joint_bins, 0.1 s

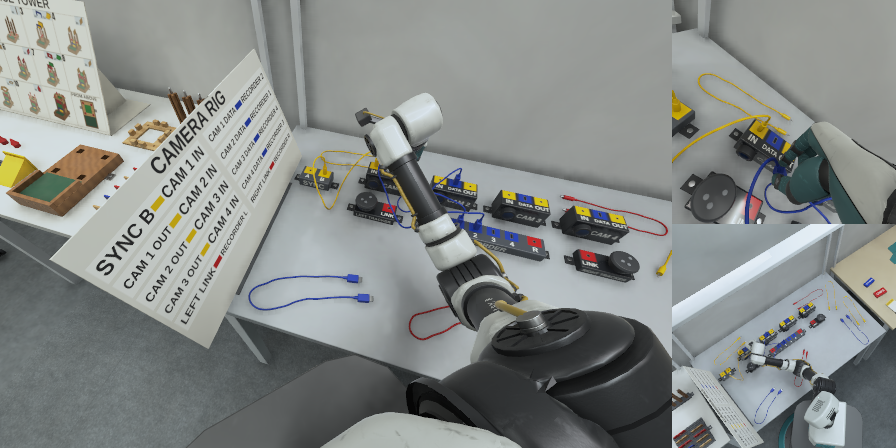R joints 25 32 101 10 -98 43, 500 -449 895, -5 8 -100, 71 -70 -9, 0, tips 15 36 124, 16 57 126, 6 45 62, -10 43 56, -21 42 50. Torso joints 311. Base. Head -29 50. Camera 88 -42 1403, 52 -31 -80, -48 -88 3

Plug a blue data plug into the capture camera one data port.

131 122 123 112 127 148 0 129 130 126 129 126 126 128 128 128 128 128 128 128 128 128 128 128 128 128 128 128
